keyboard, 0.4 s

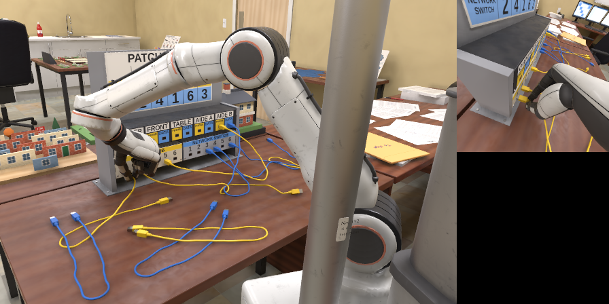R -273 443 953, -23 93 27, 77 1 64, 0, tips 21 54 176, 24 74 179, 9 62 98, -14 57 88, -30 56 79. Base. Camera 508, 1 36 93, 100 -2 0

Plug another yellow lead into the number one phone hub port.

> a6 r2 w4 middle 0 0 -5 ring -1 1 -5 little -1 1 -3
